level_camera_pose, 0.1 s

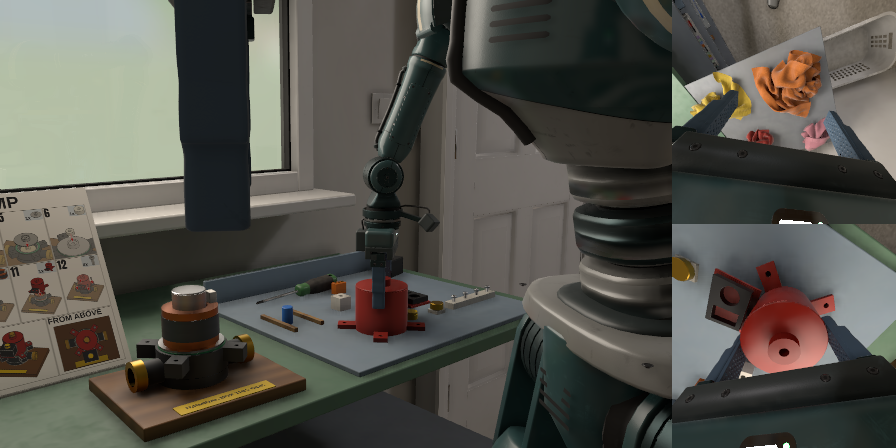R 80 320 1131, 0 100 0, -18 0 -98, 91. L -47 28 277, 0 100 0, 12 0 -99, 110. Base. Camera 393, 0 17 99, 100 0 0
R520580533500600500482500402091 L488507319500600500512500401110 B500500500

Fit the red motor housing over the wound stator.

R520578533500600500482500402083
